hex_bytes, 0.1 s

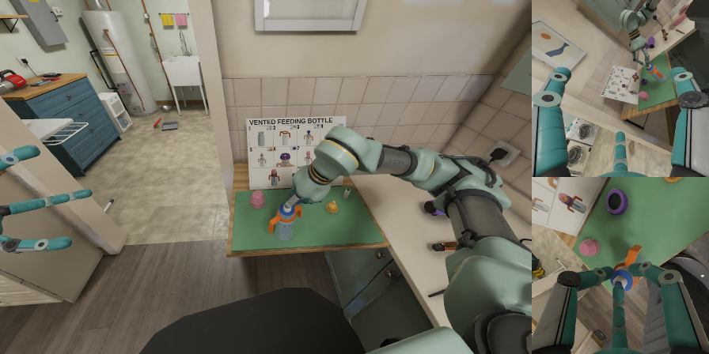R 93 411 371, -19 92 34, 24 38 -89, 28, tips 0 -20 144, 21 9 145, -22 9 145. L -349 236 216, 88 7 47, 41 37 -83, 142, tips 0 82 147, 71 -41 147, -71 -41 147. Base. Camera 593, 0 66 75, 100 0 0

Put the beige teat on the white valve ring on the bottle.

9117DD86B80684D872C1F80080080080280F8027F58117FE803802805800800800000800800800800800800800800800800800800
